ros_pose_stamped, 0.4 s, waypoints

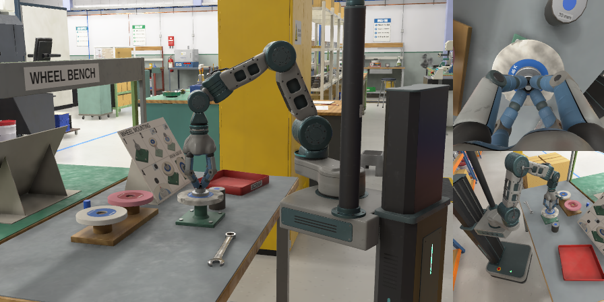R 456 211 130, 0 0 -100, -100 -9 0, 14, tips 0 -17 157, 16 0 157, 0 17 157, -18 0 157. Base. Camera -749 1356 550, 68 -71 -19, -73 -69 -1
pose: {position: {x: 0.4556, y: 0.2106, z: 0.1301}, orientation: {x: 0.740, y: -0.673, z: -0.002, w: 0.000}}
gripper: {position: 0.0142}
thumb: {thumb_x: 0.0000, thumb_y: -0.0166, thumb_z: 0.1567}
index: {index_x: 0.0164, index_y: 0.0000, index_z: 0.1574}
middle: {middle_x: 0.0000, middle_y: 0.0166, middle_z: 0.1572}
ring: {ring_x: -0.0177, ring_y: 0.0000, ring_z: 0.1567}
base: {forward: 0.0000, left: 0.0000, turn_left: 0.000}

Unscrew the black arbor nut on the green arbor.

pose: {position: {x: 0.4552, y: 0.2100, z: 0.1301}, orientation: {x: 0.694, y: -0.720, z: -0.002, w: 0.001}}
gripper: {position: 0.0212}
thumb: {thumb_x: 0.0000, thumb_y: -0.0212, thumb_z: 0.1570}
index: {index_x: 0.0212, index_y: 0.0000, index_z: 0.1576}
middle: {middle_x: 0.0000, middle_y: 0.0213, middle_z: 0.1574}
ring: {ring_x: -0.0224, ring_y: 0.0000, ring_z: 0.1568}
base: {forward: 0.0001, left: 0.0000, turn_left: 0.000}
